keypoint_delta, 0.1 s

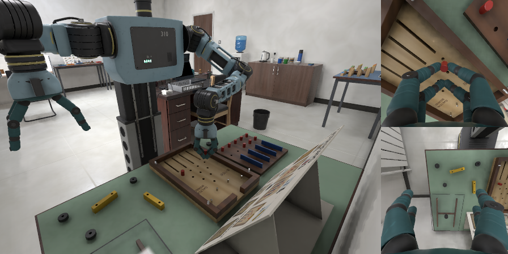R -317 177 383, 0 100 0, 74 0 67, 112, tips 19 -66 131, 19 66 131, -19 66 131, -19 -66 131. L 51 404 637, 0 100 0, 99 0 -11, 8, tips 19 11 130, 19 -12 130, -19 -5 129, -19 5 129. Base. Camera 1256, -1 41 91, 100 2 0

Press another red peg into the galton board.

R501500500499500500499500500i500500500r500500500 L498511499491501500506501498t500486493i500525487m500520488r500481489 B500500500
